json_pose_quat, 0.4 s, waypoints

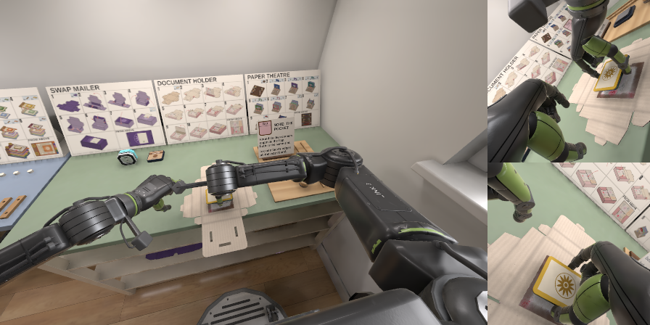R 449 -1 836, 0 0 -100, 100 0 0, 40, tips 15 9 124, 15 83 126, 6 45 63, -10 43 56, -22 42 51. L 438 134 876, 38 -15 -91, -65 65 -38, 40, tips 15 -9 124, 15 -85 125, 6 -44 74, -10 -40 66, -21 -39 60. Base. Head -12 44. Camera 103 -15 1315, 70 -15 -70, -21 -98 0
{"right": {"position": [0.449, -0.001, 0.836], "rotation": [0.001, -0.708, -0.706, 0.000], "gripper": 0.040, "thumb": [0.015, 0.009, 0.124], "index": [0.015, 0.083, 0.126], "middle": [0.006, 0.045, 0.063], "ring": [-0.010, 0.043, 0.056], "little": [-0.022, 0.042, 0.051]}, "left": {"position": [0.438, 0.134, 0.876], "rotation": [0.148, -0.389, 0.897, -0.148], "gripper": 0.040, "thumb": [0.015, -0.009, 0.124], "index": [0.015, -0.085, 0.125], "middle": [0.006, -0.044, 0.074], "ring": [-0.010, -0.040, 0.066], "little": [-0.021, -0.039, 0.060]}, "base": [0.000, 0.000, 0.000], "head": [-0.211, 0.769]}

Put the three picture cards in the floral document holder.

{"right": {"position": [0.449, 0.000, 0.818], "rotation": [0.001, -0.711, -0.703, -0.002], "gripper": 0.026, "thumb": [0.016, 0.017, 0.124], "index": [0.016, 0.075, 0.125], "middle": [0.006, 0.044, 0.064], "ring": [-0.010, 0.042, 0.056], "little": [-0.021, 0.041, 0.051]}, "left": {"position": [0.438, 0.133, 0.877], "thumb": [0.015, -0.010, 0.124], "index": [0.015, -0.086, 0.125], "little": [-0.022, -0.039, 0.059]}, "base": [0.000, -0.001, 0.000]}
